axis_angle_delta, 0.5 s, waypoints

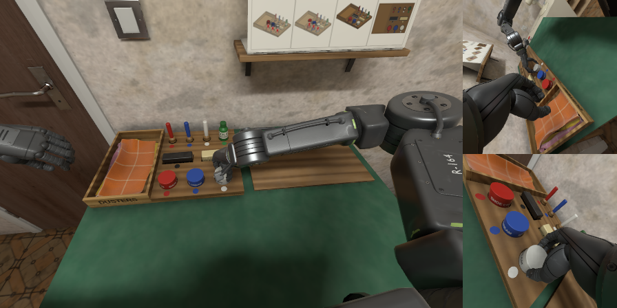R 479 -62 854, 0 0 -100, 92 38 0, 44, tips 13 13 104, 18 70 106, 3 70 105, -11 62 102, -24 65 92. L 455 300 1001, 28 -2 -96, 9 100 1, 19, tips 16 -28 105, 18 -60 105, 3 -60 105, -10 -61 102, -23 -62 92. Base. Head -12 46. Camera 132 -15 1300, 68 -14 -72, -20 -98 0

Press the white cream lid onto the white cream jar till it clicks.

right position: 0.0 -0.1 -1.2; rotation: -0.12 0.93 -0.35 0.1; gripper: 3.0; thumb: 0.3 3.8 -1.3; index: -0.1 -2.2 -0.3; middle: 0.1 -1.5 -0.3; ring: 0.1 -0.1 0.0; little: 0.0 0.0 0.0
left position: 0.0 0.0 0.0; gripper: 1.8; thumb: 0.0 0.0 0.0; index: 0.0 0.0 0.0; middle: 0.0 0.0 0.0; ring: 0.0 0.0 0.0; little: 0.0 0.0 0.0
